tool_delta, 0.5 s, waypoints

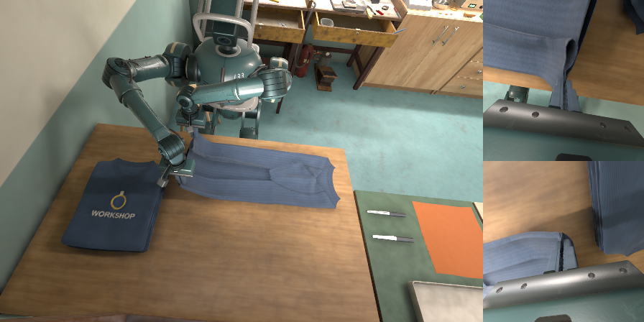R -170 766 393, 0 100 -1, -99 0 12, 4. L -149 766 614, 1 100 1, -99 1 12, 4. Base. Camera 1663, 6 84 54, 100 -7 0

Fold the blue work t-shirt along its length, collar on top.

R500475454496501502496 L499471454497500502496 B500500500
